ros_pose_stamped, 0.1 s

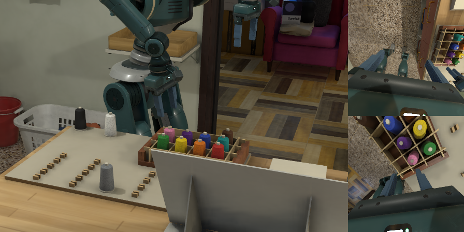R 309 -398 157, 9 18 -98, -16 -97 -19, 51. L 410 -76 324, 0 0 -100, 0 -100 0, 110. Base. Camera 1154 -1820 772, -47 81 -36, 86 51 3
right_pose: {position: {x: 0.3094, y: -0.3978, z: 0.1570}, orientation: {x: -0.991, y: 0.085, z: -0.036, w: 0.094}}
right_gripper: {position: 0.0508}
left_pose: {position: {x: 0.4098, y: -0.0755, z: 0.3237}, orientation: {x: 1.000, y: 0.001, z: 0.000, w: 0.000}}
left_gripper: {position: 0.1100}
base: {forward: 0.0000, left: 0.0000, turn_left: 0.000}

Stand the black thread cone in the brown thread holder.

right_pose: {position: {x: 0.2523, y: -0.4130, z: 0.1560}, orientation: {x: -0.984, y: 0.142, z: 0.008, w: 0.104}}
left_pose: {position: {x: 0.4099, y: -0.0754, z: 0.3235}, orientation: {x: 1.000, y: 0.001, z: 0.000, w: 0.000}}
base: {forward: 0.0000, left: -0.0001, turn_left: 0.000}
